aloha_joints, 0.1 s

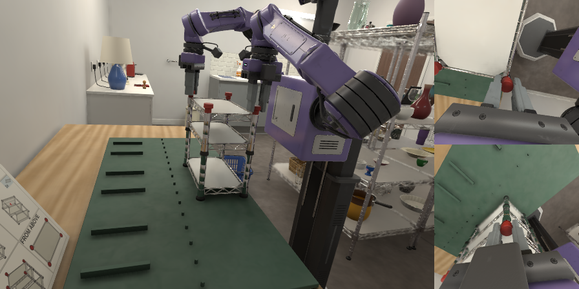R joints 157 5 39 88 9 -92 96, 464 -43 289, 0 0 -100, -48 -88 0, 24. L joints 108 58 114 130 4 -147 -122, 306 182 288, 0 0 -100, -99 -14 0, 24. Torso joints 672. Base. Camera 557 860 407, -21 -93 -32, -98 19 10
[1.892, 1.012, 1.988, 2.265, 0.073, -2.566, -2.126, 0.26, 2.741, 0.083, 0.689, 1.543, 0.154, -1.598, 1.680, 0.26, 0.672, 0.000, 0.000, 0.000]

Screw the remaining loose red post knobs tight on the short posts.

[1.888, 1.011, 1.991, 2.264, 0.072, -2.569, -2.136, 0.00, 2.749, 0.072, 0.676, 1.543, 0.168, -1.593, 1.722, 0.00, 0.672, 0.000, 0.000, 0.000]
